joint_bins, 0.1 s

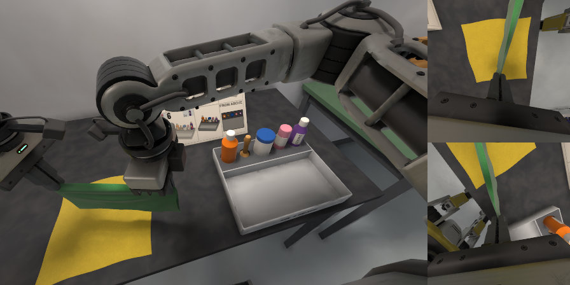R joints 96 8 -92 111 -85 87 26, 301 42 201, 0 -1 -100, 97 -22 0, 3. L joints 112 68 -112 125 -84 85 -48, 353 268 201, 0 0 -100, -97 22 0, 2. Torso joints 439. Base. Camera 118 -14 512, 67 -13 -73, -19 -98 0

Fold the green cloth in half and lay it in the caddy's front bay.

128 143 128 137 127 129 118 13 125 116 131 131 129 124 147 0 128 128 128 128
